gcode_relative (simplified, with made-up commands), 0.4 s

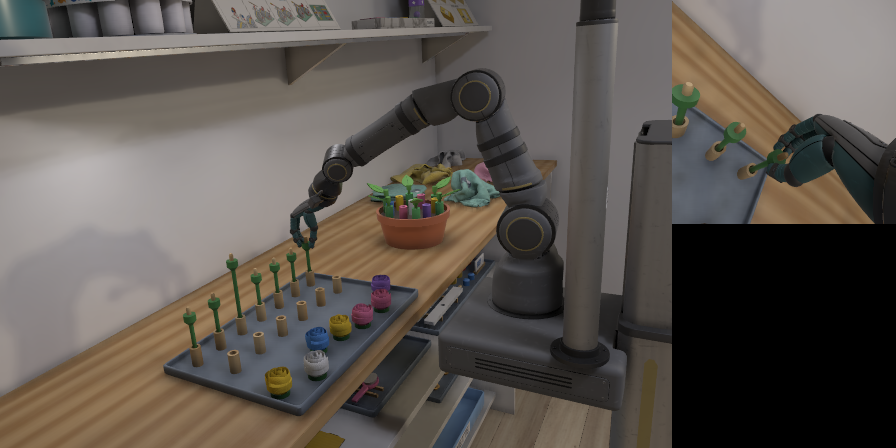R 538 54 112, 0 0 -100, 99 -15 0, 16, tips 13 25 104, 20 54 105, 5 53 105. Base. Camera -167 1029 524, 51 -81 -30, -85 -51 -8

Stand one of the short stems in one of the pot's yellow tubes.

G91 G1 X5.0 Y-18.3 Z58.7 A-0.1 B-0.1 C-2.1 S1.0
M100 (thumb) -0.2 1.2 0.0
M100 (middle) 0.1 -1.3 -0.6
